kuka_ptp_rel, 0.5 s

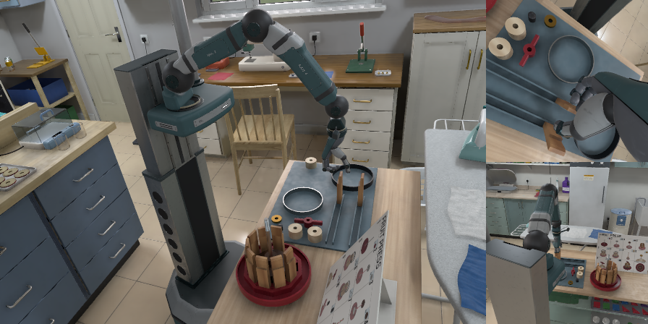R joints -20 58 87 35 -163, 602 174 951, 60 3 -80, -80 -4 -60, 17, tips 15 36 124, 23 68 92, 5 69 99. Torso joints 821. Base. Camera 1039 -834 1699, -57 63 -53, 79 59 -14

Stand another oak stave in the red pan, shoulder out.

PTP_REL {A1 -2.07, A2 0.60, A3 0.55, A4 -1.19, A5 -5.86}
GRIP(16.8)
